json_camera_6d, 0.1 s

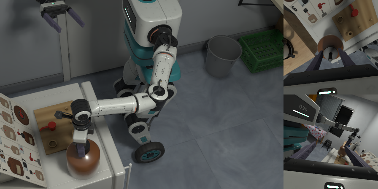R -334 -319 1775, 65 68 -34, -67 30 -68, 128. L -236 207 1513, -9 60 80, 5 -80 60, 67. Base. Camera 1522, 10 -60 -79
{"right": {"position": [-0.334, -0.319, 1.775], "rotation": [0.358, -0.674, -0.646, -0.668, 0.299, -0.682], "gripper": 0.128}, "left": {"position": [-0.236, 0.207, 1.513], "rotation": [-0.995, -0.093, -0.046, 0.047, -0.797, 0.603], "gripper": 0.067}, "base": [0.000, 0.000, 0.000]}

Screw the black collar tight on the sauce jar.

{"right": {"position": [-0.334, -0.319, 1.776], "rotation": [0.357, -0.674, -0.646, -0.668, 0.299, -0.682], "gripper": 0.128}, "left": {"position": [-0.237, 0.207, 1.513], "rotation": [-0.907, 0.277, -0.317, -0.410, -0.754, 0.514], "gripper": 0.067}, "base": [0.000, 0.000, 0.000]}
